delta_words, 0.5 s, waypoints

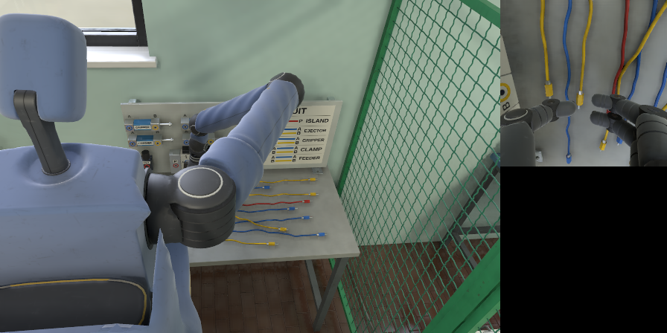R -196 1235 1184, -14 99 -3, 9 -1 -100, 22, tips 0 -23 159, 15 21 160, -15 21 160. Base. Camera 1289, 3 68 74, 100 -5 0

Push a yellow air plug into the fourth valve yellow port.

R left 6 down 46 away 6 tipaway 1 ccw 1 open 1t500500500i500500500m500500500 B500500500
